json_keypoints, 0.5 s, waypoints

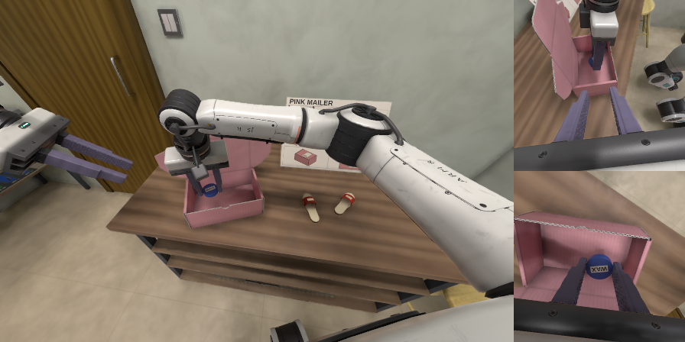R 505 36 783, 20 -1 -98, 0 100 -1, 44. L 502 212 898, 0 -71 -71, -100 0 0, 36. Base. Head -14 43. Camera 151 -19 1164, 71 -17 -68, -24 -97 0
{"right": {"points": [481.4, 36.9, 900.7, 505.2, 3.7, 783.4, 505.5, 67.9, 782.9]}, "left": {"points": [502.3, 296.8, 982.6, 473.9, 212.2, 897.6, 530.1, 211.9, 897.7]}, "base": [0.0, 0.0, 0.000], "head": [-0.238, 0.750]}

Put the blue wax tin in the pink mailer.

{"right": {"points": [497.0, 52.0, 826.5, 522.3, 21.5, 709.1, 521.5, 83.3, 709.2]}, "left": {"points": [502.3, 296.7, 982.6, 473.9, 212.0, 897.6, 530.1, 211.8, 897.7]}, "head": [-0.236, 0.750]}
